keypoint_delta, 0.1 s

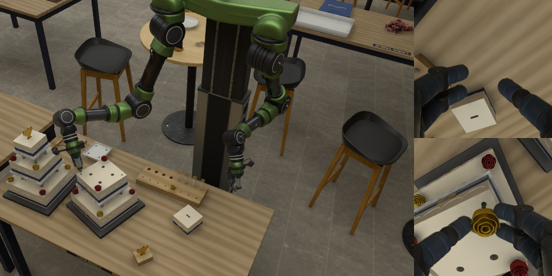R -469 1292 1234, 7 100 2, -44 1 90, 21, tips 0 -19 145, 12 19 147, -12 19 147. L 221 1343 1216, 0 100 1, 31 1 -95, 30, tips 0 24 145, 12 -23 146, -12 -23 147. Base. Camera 2293, 5 66 75, 100 -7 0

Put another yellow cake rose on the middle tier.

R500502500492499514505499487t500508498i500493498m500492498 L501500500500500496497500505t500500500i500500500m500500500
